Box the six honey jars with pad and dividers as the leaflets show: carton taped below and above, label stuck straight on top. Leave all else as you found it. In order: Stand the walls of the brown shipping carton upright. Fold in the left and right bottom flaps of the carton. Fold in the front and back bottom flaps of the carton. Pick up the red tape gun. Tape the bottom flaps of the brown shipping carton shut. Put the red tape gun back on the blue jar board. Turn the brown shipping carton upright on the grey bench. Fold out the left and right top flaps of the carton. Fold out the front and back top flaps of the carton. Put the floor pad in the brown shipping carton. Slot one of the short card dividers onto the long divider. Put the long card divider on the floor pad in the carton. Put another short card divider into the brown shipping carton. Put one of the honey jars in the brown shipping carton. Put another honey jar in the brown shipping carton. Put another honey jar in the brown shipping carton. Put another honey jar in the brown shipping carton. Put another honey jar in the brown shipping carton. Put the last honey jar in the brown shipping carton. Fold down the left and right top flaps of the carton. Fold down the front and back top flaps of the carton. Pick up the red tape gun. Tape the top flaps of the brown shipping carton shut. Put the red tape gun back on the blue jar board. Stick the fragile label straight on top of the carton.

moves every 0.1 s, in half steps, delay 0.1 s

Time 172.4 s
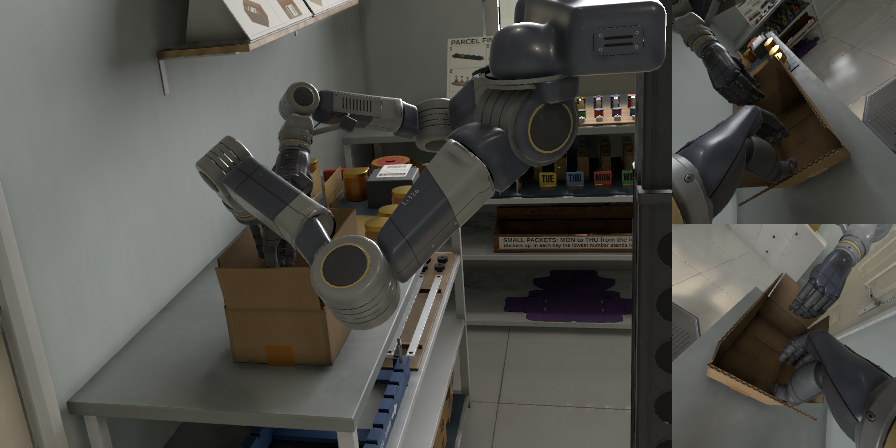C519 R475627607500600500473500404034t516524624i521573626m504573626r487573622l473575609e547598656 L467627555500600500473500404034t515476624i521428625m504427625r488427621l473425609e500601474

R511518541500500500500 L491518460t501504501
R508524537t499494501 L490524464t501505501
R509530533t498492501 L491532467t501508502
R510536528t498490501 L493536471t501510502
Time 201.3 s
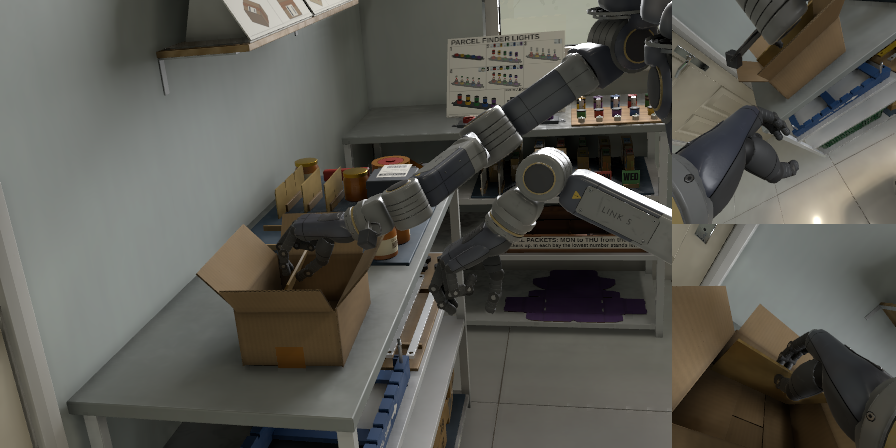C519 R471636573450585518418447521011t515533623i523559625m506560624r490543557l478541552e567598621 L540638528500600500596500472042t515481625i524425625m506425625r490460566l479461560e623621481

Rl500499502
Rt500498500i501501500r500499503l500500502
R503498502499500497500r500500502
R508502503494498481500r500500502
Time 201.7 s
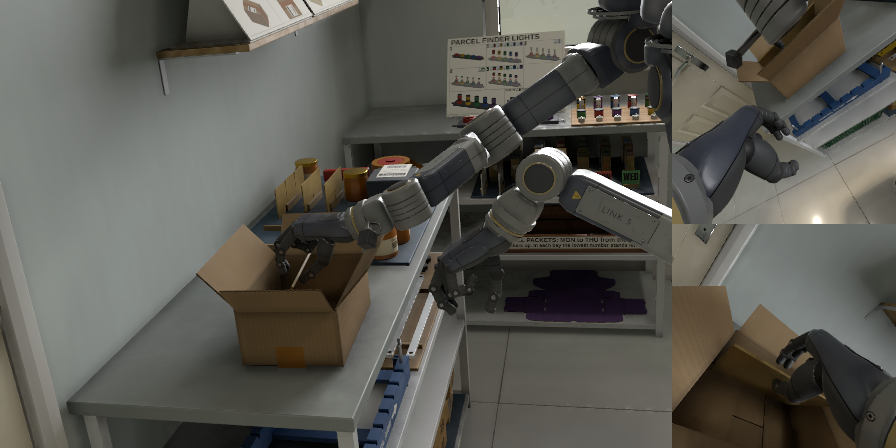C519 R471636573450585518418447521023t515528624i523565625m507566625r490540563l478539557e567598621 L540638528500600500596500472042t515481625i524425625m506425625r490460566l479461560e623621481

R512508501488496468500l500500502
R518516498487496469500r500500501
R524524497490498476500r500500501
R526524498494498481500
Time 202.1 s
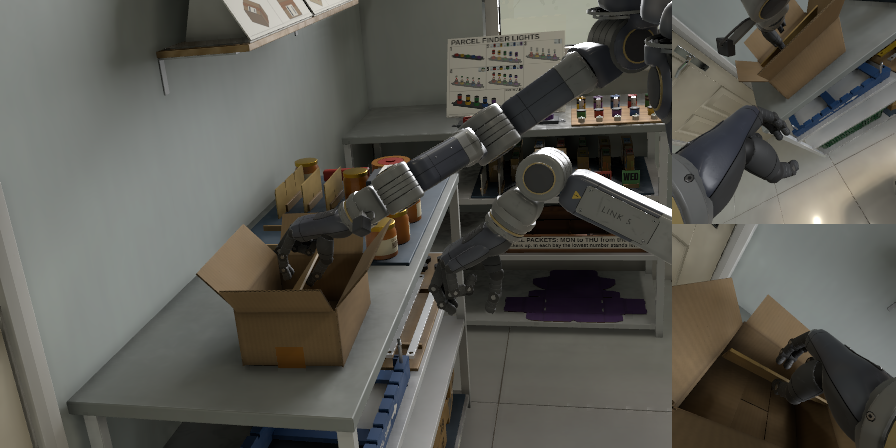C519 R474639572466593511409465522024t515527624i524565625m507566625r490540565l478539559e567598622 L540638528500600500596500472042t515481625i524425625m506425625r490460566l479461560e623621481

R524514497496498485500
R520494499
R514476500
R513466499498500499500
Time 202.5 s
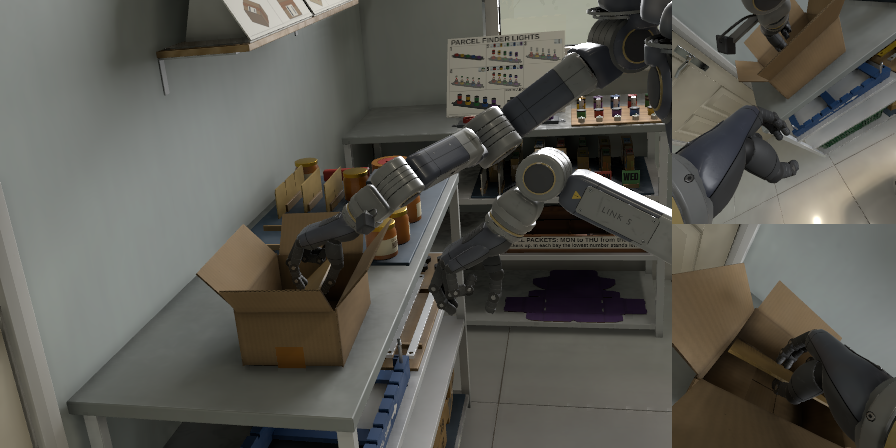C519 R479642571477597507406476522024t515527624i524565625m507566625r490540566l478539560e567599623 L540638527500600500596500472042t515481625i524425625m506425625r490460566l479461560e624621481

R513458499
R509438501
R503422502t500501500e482468505
R502414501e482460502
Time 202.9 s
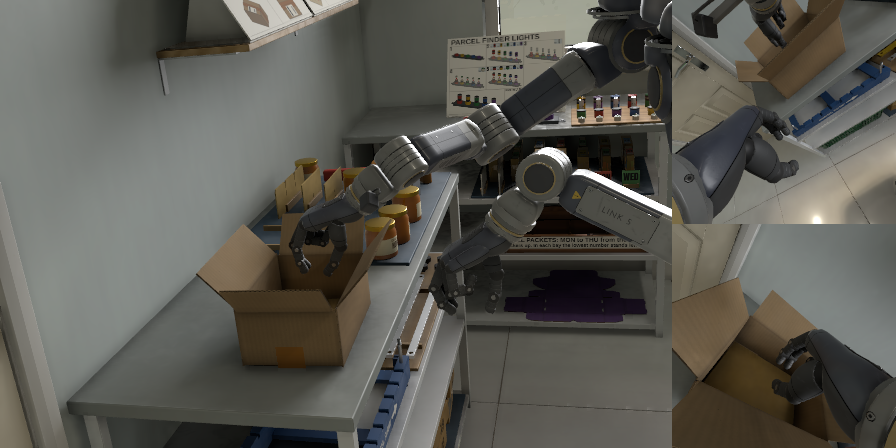C519 R481632571477597507406476522024t515527624i524565625m507566625r490540566l478539560e566597625 L540638528500600500596500472042t515481625i524425625m506425625r490460566l479461560e624621481

R502420501e485464497
R503450502
hold
R502496501
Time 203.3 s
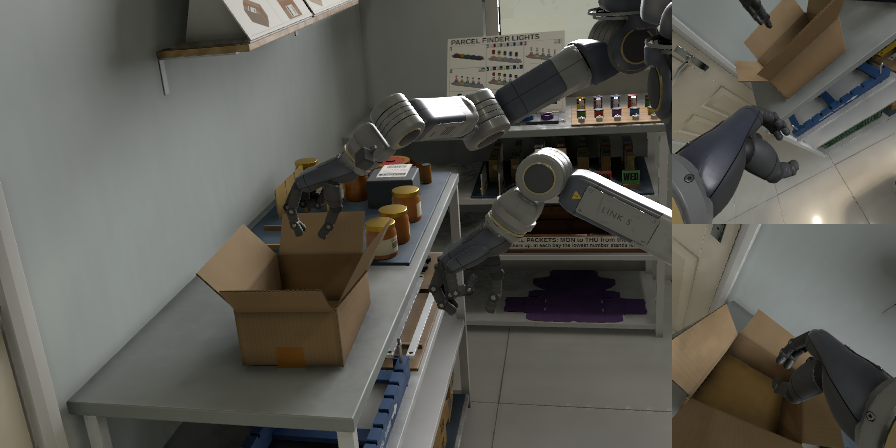C519 R481617571477597507405476522023t515528624i524565625m507566625r490540566l478539560e563590625 L540638527500600500596500472042t515481625i524425625m506425625r490460566l479461560e623622481

hold
hold
hold
L503460502
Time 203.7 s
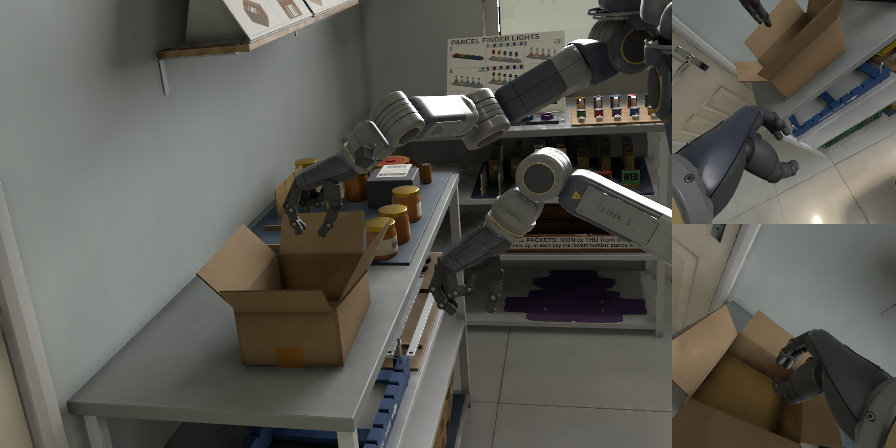C519 R481616571477597507405476522023t515528624i524565625m507566625r490540566l478539560e563590625 L540638528500600500596500472042t515481625i524425625m506425625r490460566l479461560e623622481

L502422501
L502408501e429456461
L503414502e434450462
L502448504
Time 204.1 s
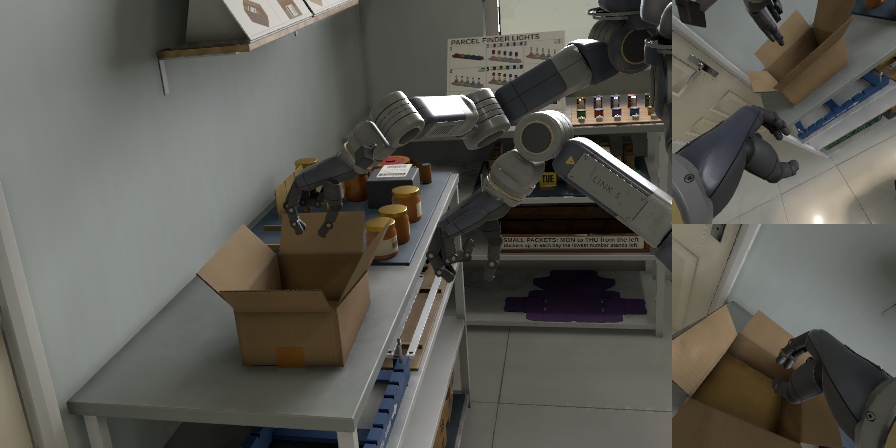C519 R481616571477597507405476522023t515528624i524565625m507566625r490540566l478539560e563590625 L540622527500600500596500472042t515481625i524425625m506425625r490460566l479461560e614616476

L502484504
hold
hold
L502498501
hold
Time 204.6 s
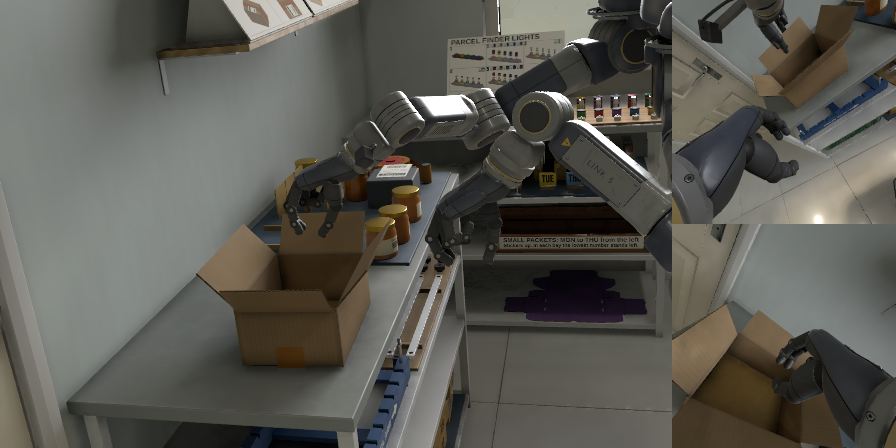C519 R481616571477597507405476522023t515528624i524565625m507566625r490540566l478539560e563590625 L540618528500600500596500472042t515481625i524425625m506425625r490460566l479461560e608612473

B501496500
B502489500
B502480500
B503473500
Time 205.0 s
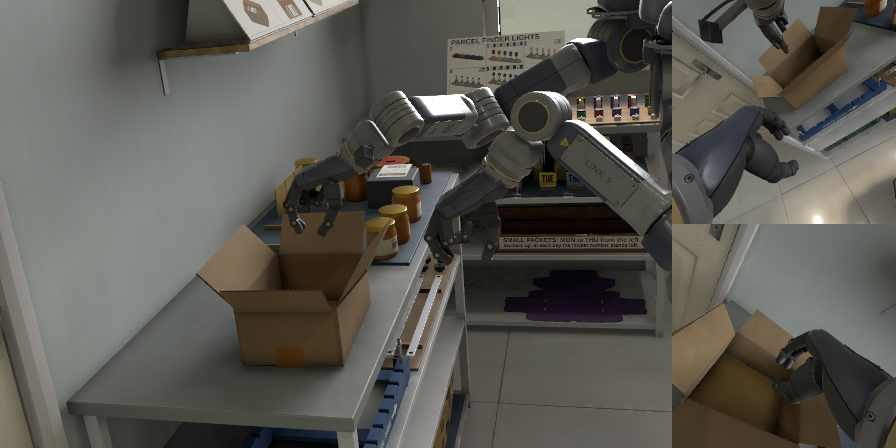C519 R481616573477597507405476522023t515528624i524565625m507566625r490540566l478539560e563590627 L540618530500600501596500472042t515481625i524425625m506425625r490460566l479461560e608612475

B505466501
B506459501
R502500501 B507452501
B507447501
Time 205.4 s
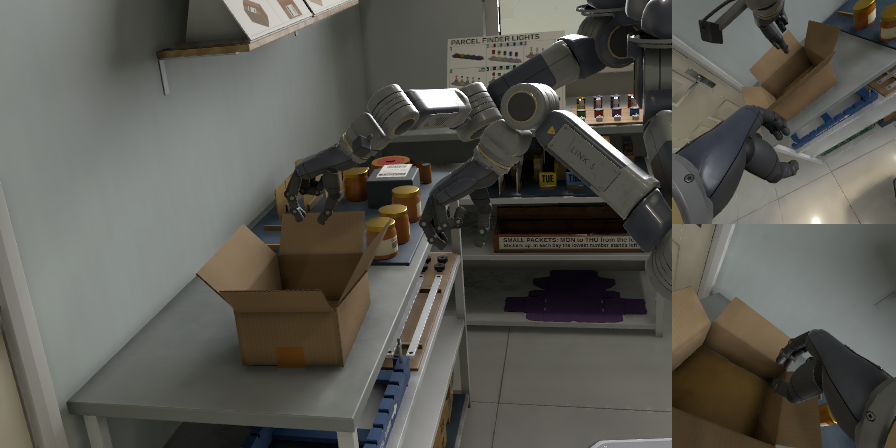C519 R480617590477597507405476522023t515528624i524565625m507566625r490540566l478539560e562590642 L540618547500600500596500472042t515481625i524425625m506425625r490460566l479461560e607612490

B508443501
B509439501
B509435501
B509433501
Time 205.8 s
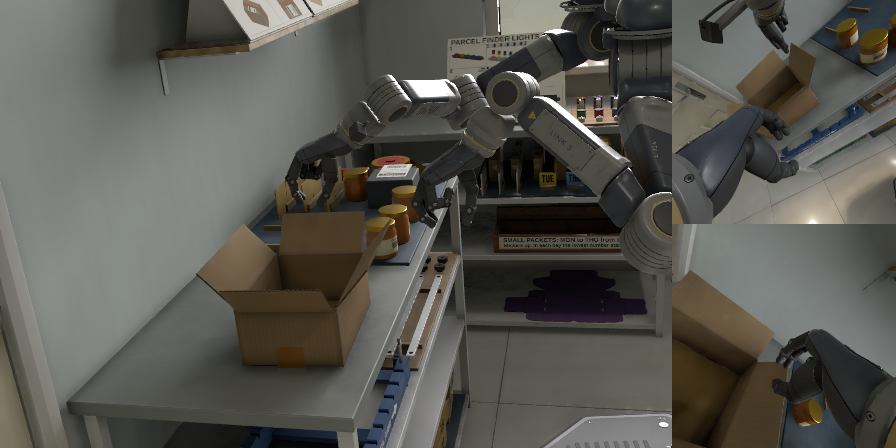C519 R480617616477597507405476522023t515528624i524565625m507566625r490540566l478539560e561590667 L539618573500600500596500472042t515481625i524425625m506425625r490460566l479461560e607612515

B509432501
B509432501
B509432501
B510433501
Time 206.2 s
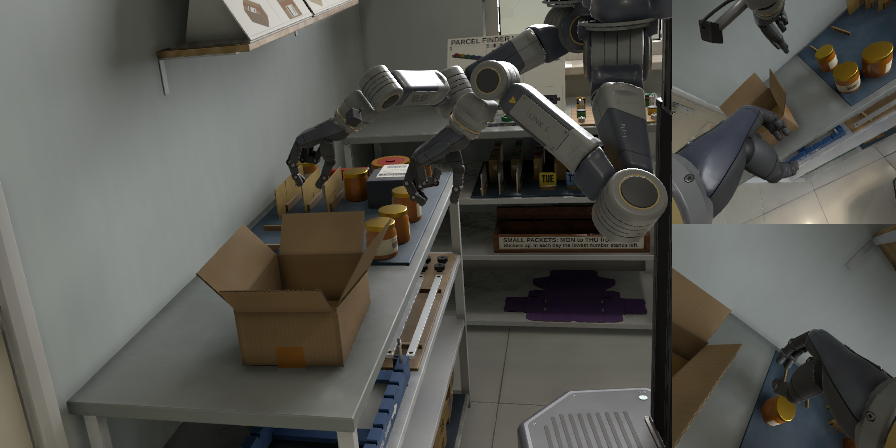C519 R478617646477597507405476522023t515528624i524565625m507566625r490540566l478539560e560590697 L538618604500600500596500473042t515481625i524425625m506425625r490460566l479461560e606612546

B509436501
B508439501
B508443500
B507448500
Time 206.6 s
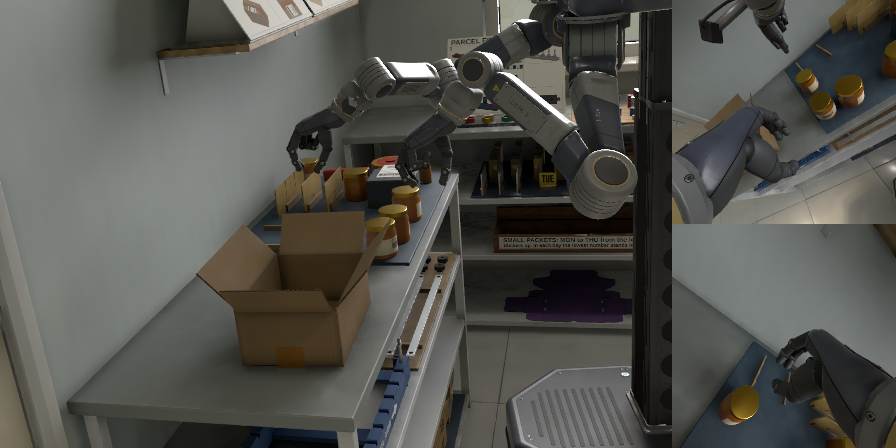C519 R477617674477597506405476521023t515528624i524565625m507566625r490540566l478539560e558590726 L536618632500600500596500473042t515481625i524425625m506425625r490460566l479461560e605612575

B506454501
B506460501
B505467501
B504475500
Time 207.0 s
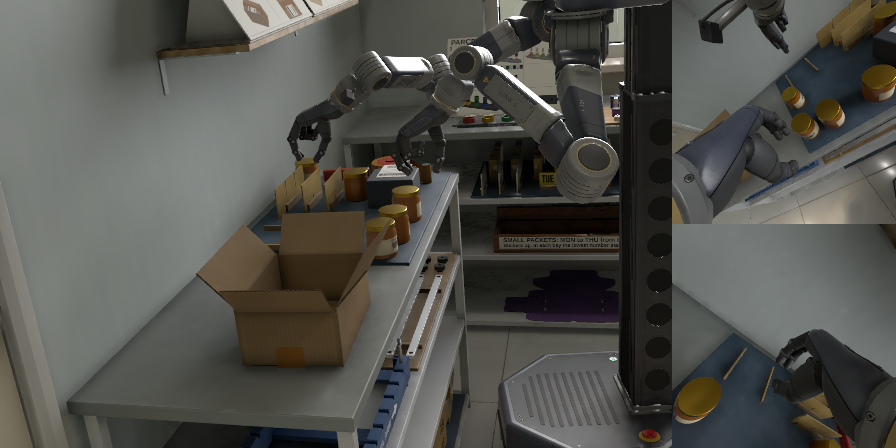C519 R476616694477597506405476521023t515528624i524565625m507566625r490540566l478539560e557590747 L536618652500600500596500473042t515481625i524425625m506425625r490460566l479461560e604612596

B502482500
B501490500
hold
hold
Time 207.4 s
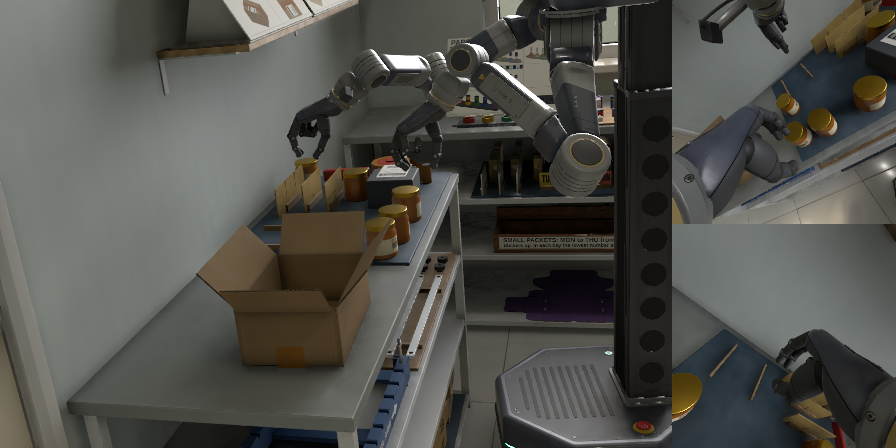C519 R476616701477597506405476521023t515528624i524565625m507566625r490540566l478539560e557590756 L535618659500600500596500473042t515481625i524425625m506425625r490460566l479461560e604612604

hold
hold
hold
hold
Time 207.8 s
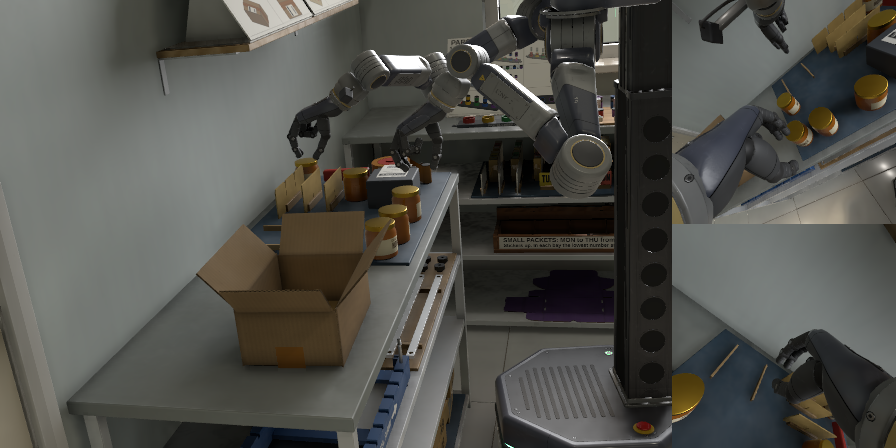C519 R476617700477597507405476521023t515528624i524565625m507566625r490540566l478539560e557590755 L535618658500600500596500473042t515481625i524425625m506425625r490460566l479461560e604612604

R503506502e499506497 L503506502e500506500
R503520499e499520497 L503520499e500520500
R502536501e499534497 L502534501e499536502
R502546501e501542498 L502546501e502546504
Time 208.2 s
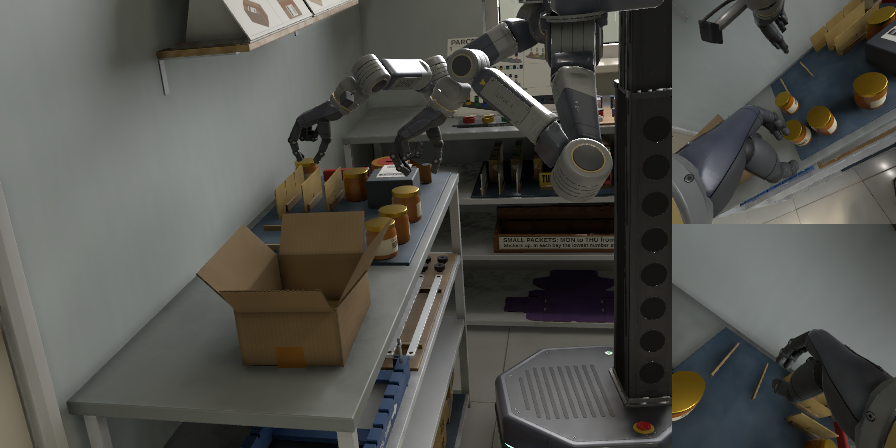C519 R476620700477597507405476521023t515528624i524565625m507566625r490540566l478539560e557592756 L536621658500600500596500473042t515481625i524425625m506425625r490460566l479461560e604614604

R502550504e501546498 L502550501e507548505
R503544502e501544498 L502544501e503544502
R503536502e501540498 L503538502e497540501
R503536502e499538497 L503536502e496538499
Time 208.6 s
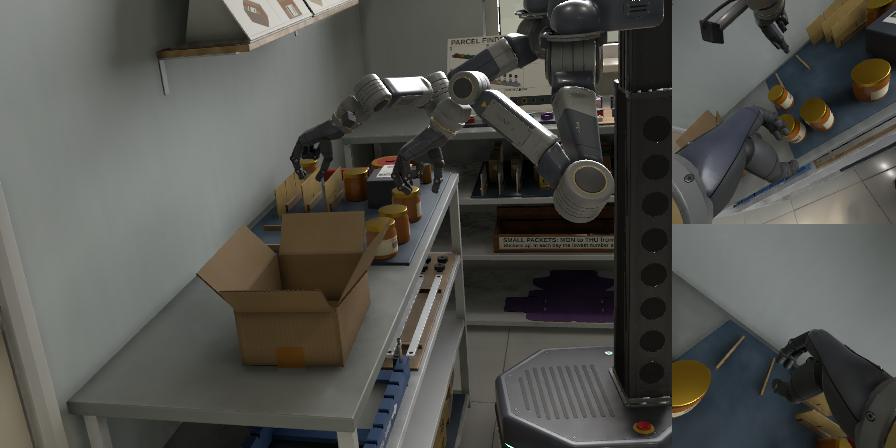C519 R476631700477597506405476521023t515528624i524565625m507566625r490540566l478539560e557602756 L535632658500600500596500473042t515481625i524425625m506425625r490460566l479461560e605624605

R502536501e498536499 L503536502e497536498
R502528501e497534498 L502528501e489532495
R503512502e497522498 L502514501e489518495
hold
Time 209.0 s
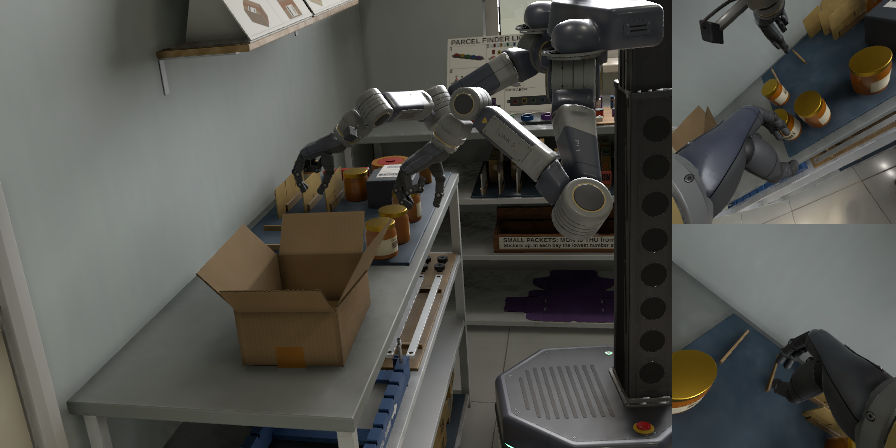C519 R476638700477597507405476521023t515528624i524565625m507566625r490540566l478539560e557611756 L535639658500600500596500473042t515481625i524425625m506425625r490460566l479461560e605633604

hold
hold
hold
R519500547499498497500
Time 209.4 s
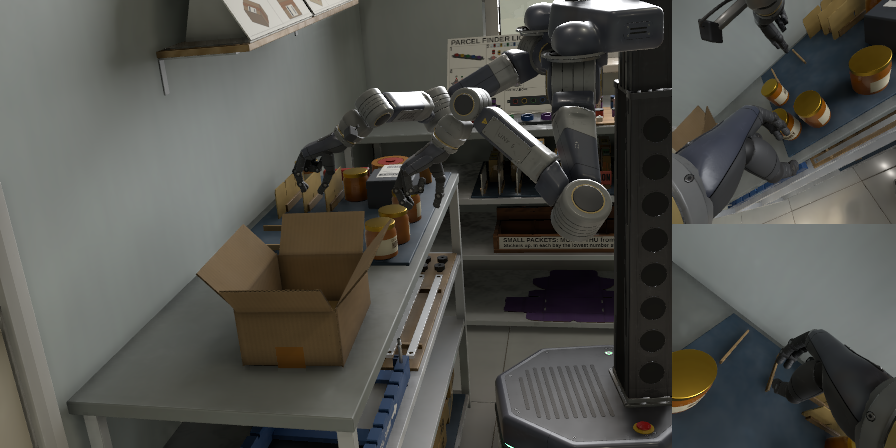C519 R476638700477597506405476521023t515528624i524565625m507566625r490540566l478539560e557611756 L536639658500600500596500473042t515481625i524425625m506425625r490460566l479461560e604633604

R537498591499498494500
R545496611497498493500
R546494609497498493500e525534595
R545496608499498494500e531530589 L502498501
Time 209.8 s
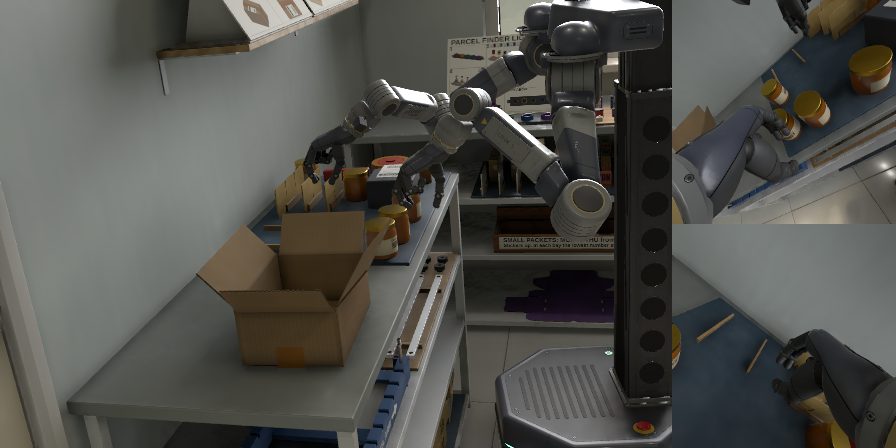C519 R483637719480598505404480520023t515528624i524565625m507566625r490540566l478539560e559619770 L535639658500600500596500473042t515481625i524425625m506425625r490460566l479461560e604633604

R545496608500498493500e538530582
R546498606498498492500e545528577
R545496608498498492500e548526572 L499500509i500501500m500501500
R546496609500498493500e551524567 L482498548
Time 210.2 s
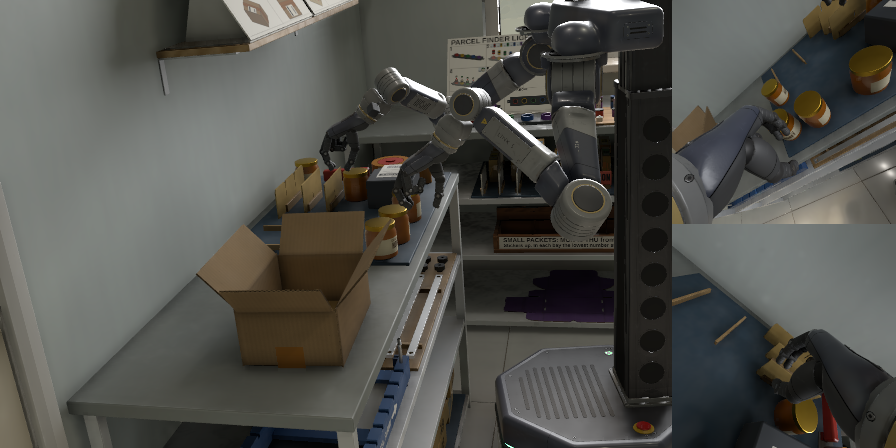C519 R493636742485599504403484518023t515528624i524565625m507566625r490540566l478539560e568625789 L535639658500600500596500473042t515481625i524425625m506425625r490460566l479461560e604633604

R545496608500498493500e555522562 L462498588t500498500
R543498607498498492500e559520555 L454498607t500499500i500501500m500501500
R544498605497498493500e560518551 L454498609t500498500
R544496605499498494500e560514546 L455498608i500501500m500501500
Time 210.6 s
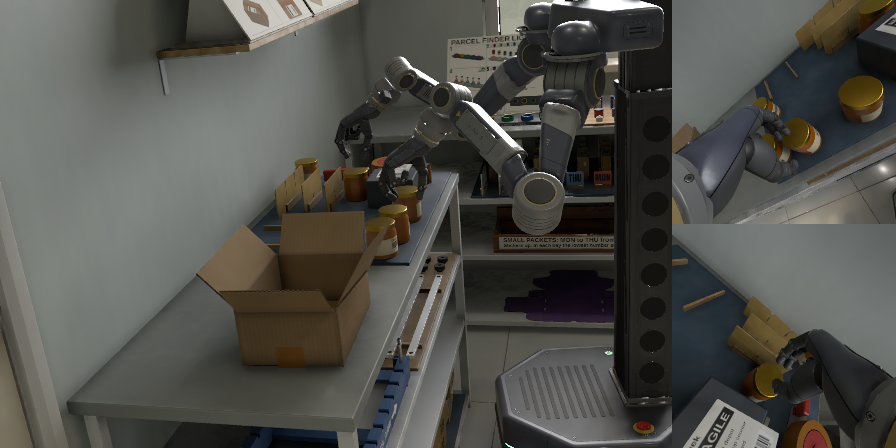C519 R503636765490599502402489517023t515528624i524565625m507566625r490540566l478539560e581631803 L527639677501600500596499473039t515480625i524426625m506426625r490460566l479461560e586629609

R544494605500498493500 L454496607
R545494604500498493500 L454496607t500494499i500503500m500502500r500500499l500500499
R545496604497498493500 L454498607t500499500i500501500m500500501r499500500l499500500
R543496604497498493500 L454498607502498501500t500495499i500502499m500502499r500500499e434468583
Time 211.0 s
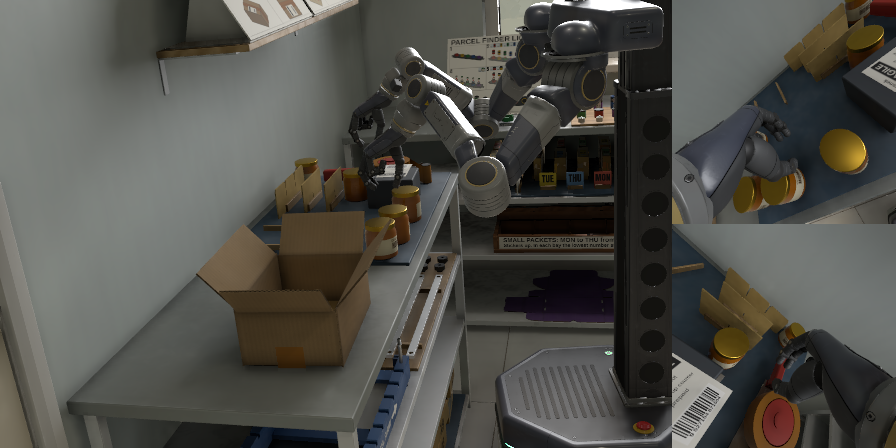C519 R513635789494600501401494515023t515528624i524565625m507566625r490540566l478539560e594634812 L517639701501600500596499473034t515477624i524428625m506428625r490460566l479461559e564624624

R543496604500498493500 L452498605t500501500i500501500m500501500r500500501e442464584
R544496603500498493500 L453498604l501500500e453468589
R542496594499498494500 L453498604i500499500m500499500e463468593
R527496557499498497500 L453498604t500496500i500501500m500502500r500500499e471466596
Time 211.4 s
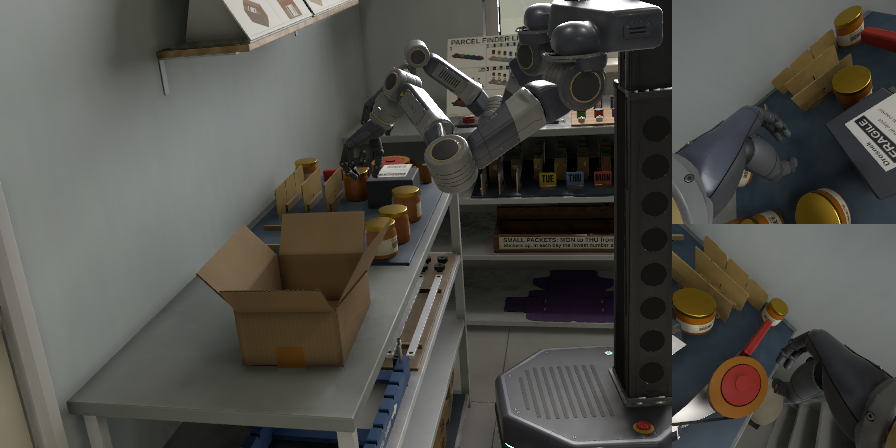C519 R523635812499600500401499514023t515528624i524565625m507566625r490540566l478539560e606634817 L506638725501600500596499474033t515477624i524429625m506428625r490460566l479461560e551616644

R509498518 L453496604t500499500r500500499e479464602
L452496603t500494499i500503500m500504499l500500499e488462603
L451498600501498503500t500501500i500502500m500502500l500500501e497460607
L453498597t500496500m500502500l500500499e508460605
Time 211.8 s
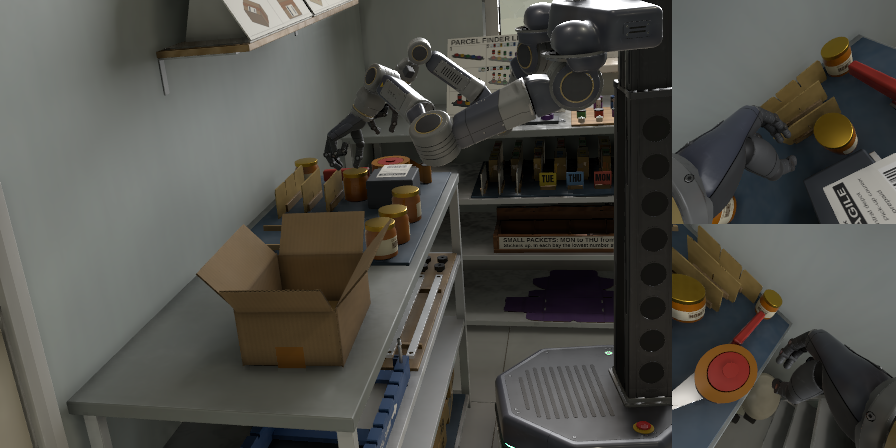C519 R525635817500600500401500513023t515528624i524565625m507566625r490540566l478539560e609634819 L496638749501600500597499474027t515473624i524431625m506431625r490460566l479461559e546608666

L460496591t500502501m500500501r500500501l500500501e518458609
L474496560e519470576
L488498521m500499500
hold
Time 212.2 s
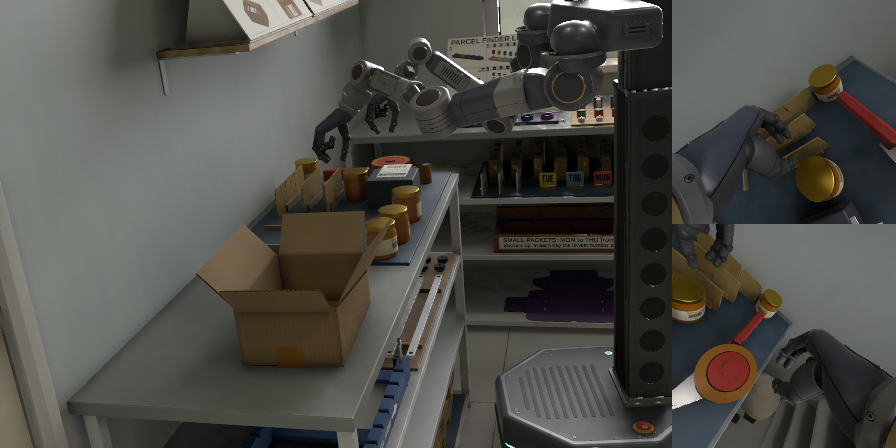C519 R525635817500600500401500513023t515528624i524565625m507566625r490540566l478539560e609634819 L489638766501600499597499474028t515474625i524432625m506432626r490460566l479461560e549599688

hold
hold
R503498499
hold
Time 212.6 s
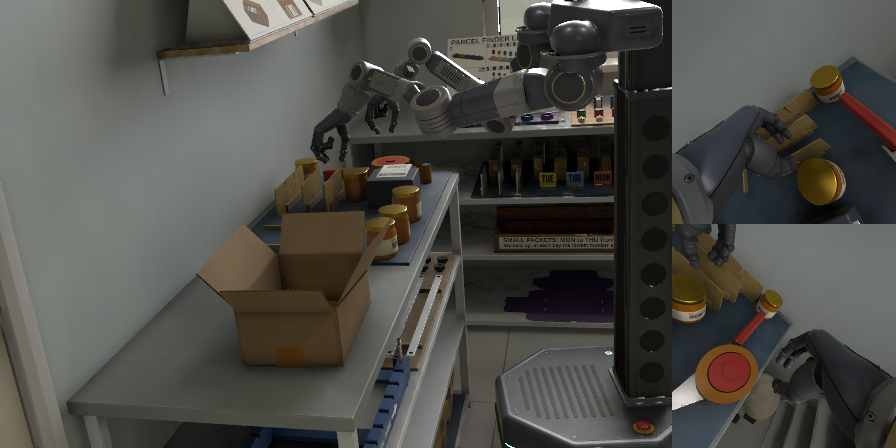C519 R525635817500600500401500513023t515528624i524565625m507566625r490540566l478539560e609634819 L488638765500600500597500475028t515474625i524432625m506431625r490460567l479461560e549599689

R502498497 L501500496
hold
R501498496
hold
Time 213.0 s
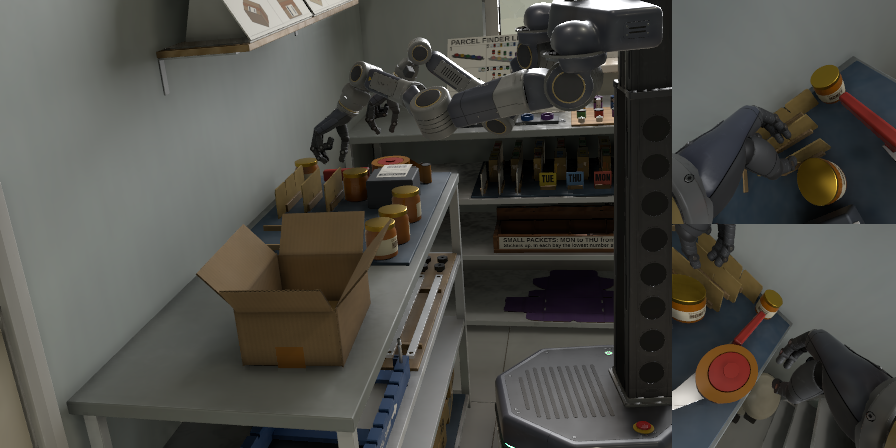C519 R525634816500600500401500513023t515528624i524565625m507566625r490540566l478539560e609634819 L488638765500600500597500475028t515474625i524432625m506431625r490460567l479461560e549599688

hold
L502520497
L503540495502502501500
L502542494
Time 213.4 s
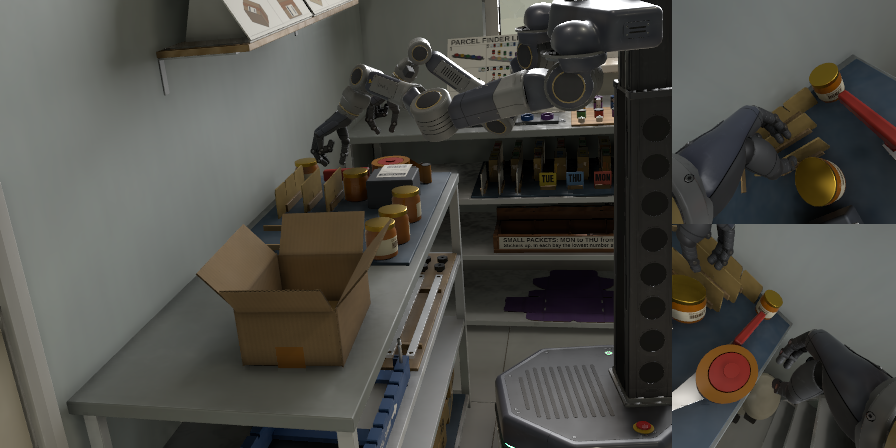C519 R525634816500600500401500513023t515528624i524565625m507566625r490540566l478539560e609634819 L488641765500600500597500474028t515475625i524432625m506431625r490460567l479461560e549600688

L502534494
L503530495
L503540495t500495500i500503500m500504500
L501542496i500504500m500505500
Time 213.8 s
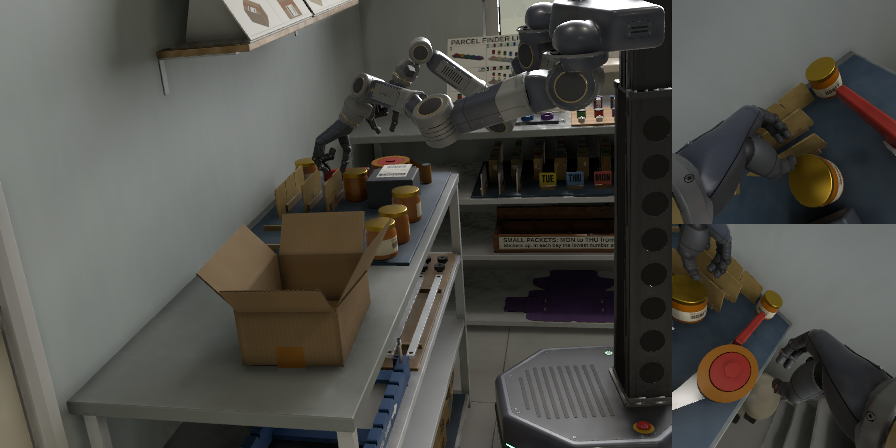C519 R525634816499600500401499513023t515528624i524565625m507566625r490540566l478539560e609634819 L488645765499600501596501473027t515473624i524432625m506431625r490460567l479461560e550603687

Li500504500m500505500
Lt501503502i500504500m500505500
Lt500513504i500504500m500505500
Lt500516505i500505500m500505500
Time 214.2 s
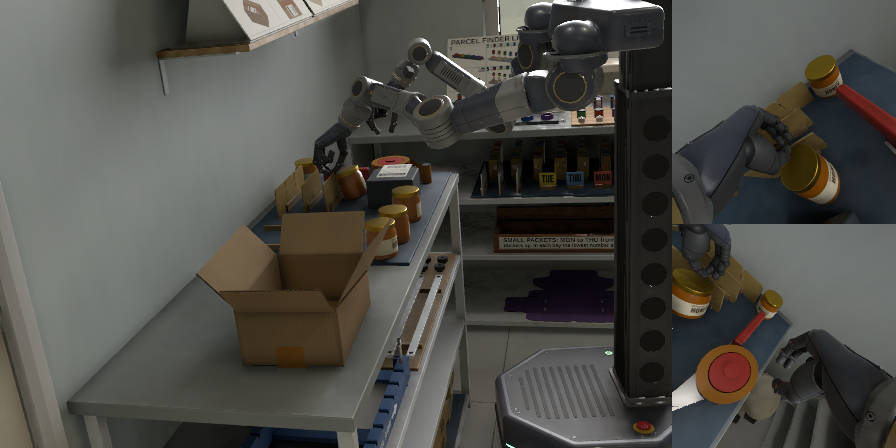C519 R525635816500600500401500513023t515528624i524565625m507566625r490540566l478539560e609634819 L487647765499600501596501473004t515456619i524437625m506438625r490460567l479461560e550604687

Li500505500m500505500
Li500505500m500505500
Li500505500m500505500
Li500505500m500505500
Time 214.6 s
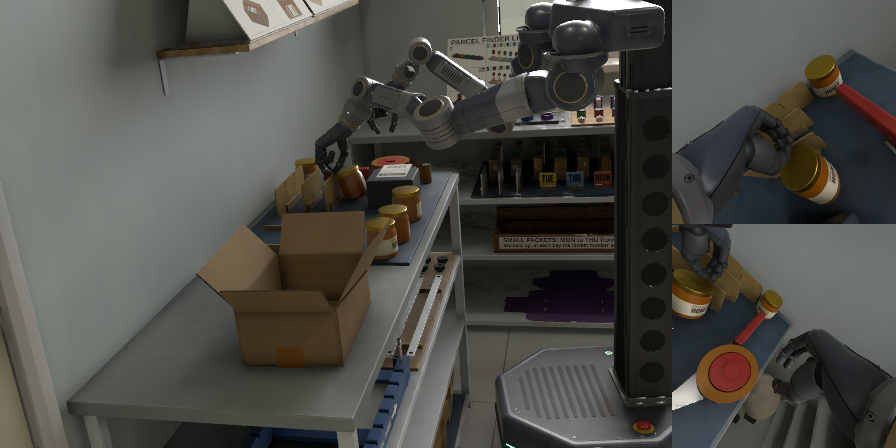C519 R525634816500600500401500513023t515528624i524565625m507566625r490540566l478539560e609634819 L488647765498600501596502473000t515456619i524443625m506444626r490460567l479461560e550604687

Li500505500m500500499
Lt501510504i499502499m500503498r500500499l500500499
Lt501502502i498505497m499507496r500500497l500500497
Lt502495499i498509495m499510495l501500497
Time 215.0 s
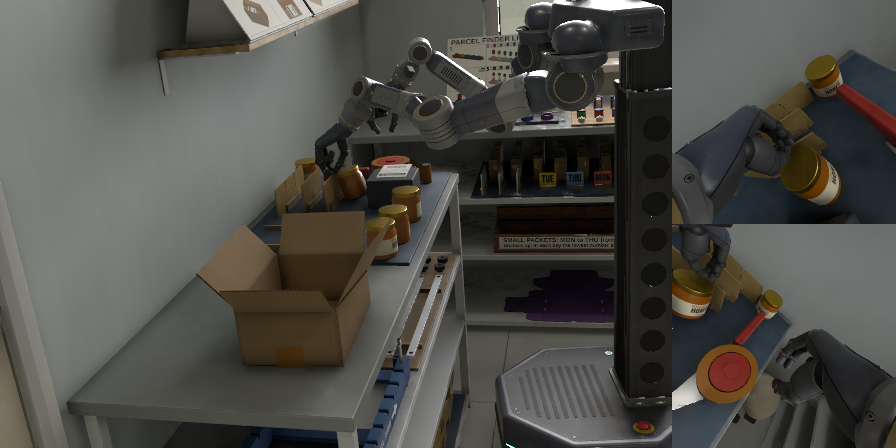C519 R525634816500600500401500513023t515528624i524565625m507566625r490540566l478539560e609634819 L487647765498600501596502474000t515456619i524445626m507445625r490460566l478461560e550604687

Lt502494499i498510496m499511495r500500497l501499497
Lr500500497l501499497
Lr500500497
Lr500500497l500500498
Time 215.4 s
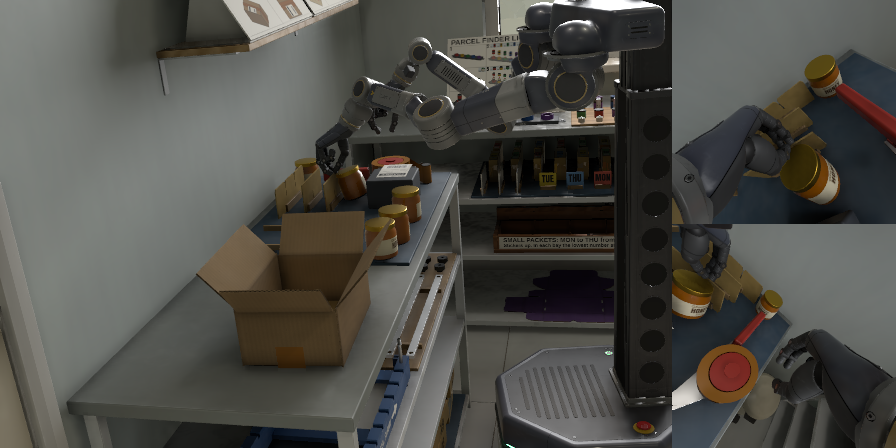C519 R525634816500600500401500513023t515528624i524565625m507566625r490540566l478539560e609634819 L488647765498600501596502473000t515455619i523446625m506446625r490460562l479460555e550604687

Lr500500497l500500498
hold
Lr500499498l500499498
L503524495
L503508495
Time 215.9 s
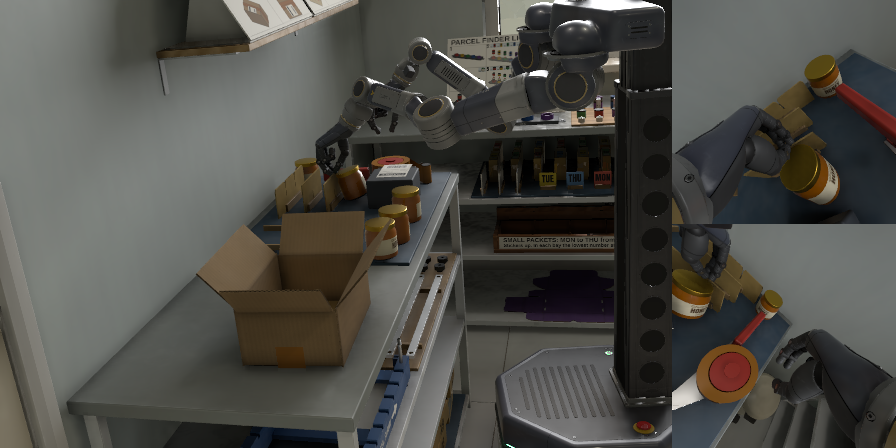C519 R525634816500600500401500513023t515528624i524565625m507566625r490540566l478539560e609634819 L488647765498600501596502473000t515455619i523446625m506446625r490459558l479459552e550604687

L503488495r499499499l500499499
L503458495t502492498i498510496m499511495
L502426497t502489496i498509497m499508497r500499499e491460503
L505400496t502491497m499508496r500499499e489442505
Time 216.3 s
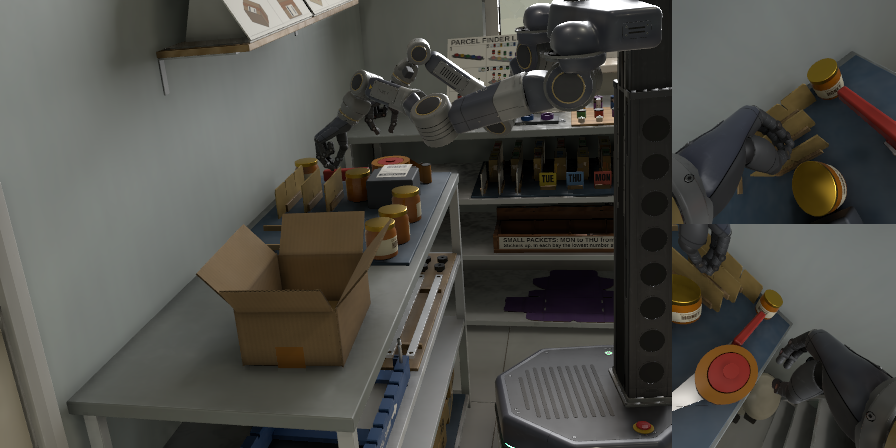C519 R524635816500600500401500513023t515528624i524565625m507566625r490540566l478539560e609634819 L488641765500600500596500474000t515456620i523450624m506451624r490458557l478458551e549603687

R501498496 L505394489t502490497i498509497r500499499e493450503
R491500492 L509434472500504500500t500505504i501500501m501498501r500502510l501503508e489480480
L509480477t500504504r500502510
Lt500502502
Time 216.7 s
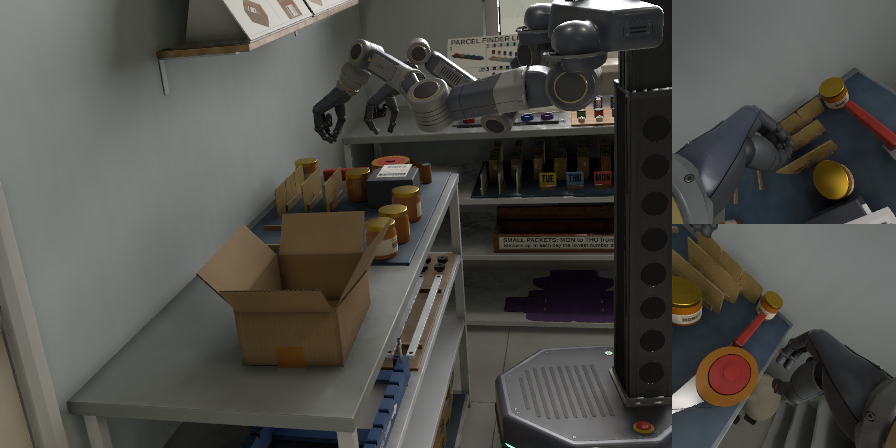C519 R523634816500600500401500513023t515528624i524565625m507566625r490540566l478539560e608634819 L489624761499600500596501472000t515458623i524449626m505451625r490460562l479461556e547594685

Lt500499500i500502499l500500502
Lt501491497i498505498m500504498r500500499l500500499
L502502494t501490496i498506497m500505497r500500498
L496514485t500495498i499501499m500501499r500500499
